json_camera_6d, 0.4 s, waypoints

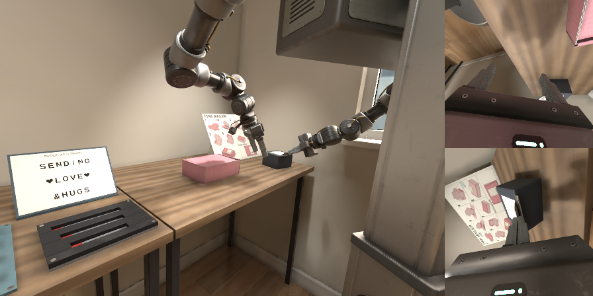R 358 21 1071, -61 37 70, 25 93 -27, 0. L 156 15 865, 36 89 26, -22 -19 96, 92. Base. Camera 299, 5 -98 -19
{"right": {"position": [0.358, 0.021, 1.071], "rotation": [0.748, -0.011, 0.664, 0.250, 0.931, -0.267], "gripper": 0.000}, "left": {"position": [0.156, 0.015, 0.865], "rotation": [-0.905, 0.405, -0.128, -0.221, -0.191, 0.956], "gripper": 0.092}, "base": [0.000, 0.000, 0.000]}

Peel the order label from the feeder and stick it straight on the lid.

{"right": {"position": [0.364, -0.008, 1.058], "rotation": [0.748, -0.009, 0.663, 0.251, 0.930, -0.270], "gripper": 0.000}, "left": {"position": [0.157, 0.015, 0.864], "rotation": [-0.906, 0.404, -0.128, -0.221, -0.192, 0.956], "gripper": 0.092}, "base": [0.000, 0.000, 0.000]}
